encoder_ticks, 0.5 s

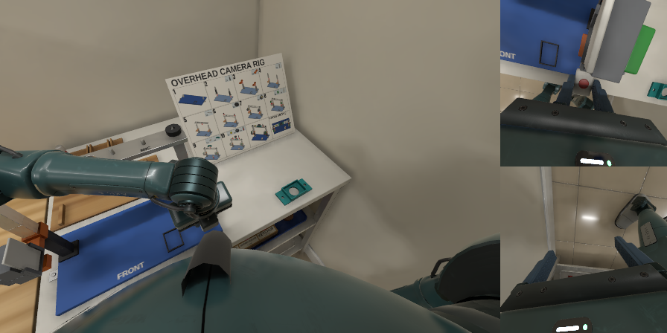R joints 17 39 -108 55 -158 15 -138, 137 -355 429, 0 -1 -100, -66 76 -1, 110. L joints 77 24 -97 124 -119 94 122, 346 59 887, 25 9 -96, 36 -93 1, 33. Torso joints 402. Base. Head -9 49. Camera 107 -12 1327, 65 -10 -75, -15 -99 0
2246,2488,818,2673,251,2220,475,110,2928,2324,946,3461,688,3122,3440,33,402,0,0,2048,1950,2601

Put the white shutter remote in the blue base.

2247,2490,818,2676,250,2222,475,110,2892,2547,884,3527,589,3022,3331,0,401,0,0,2048,1951,2601
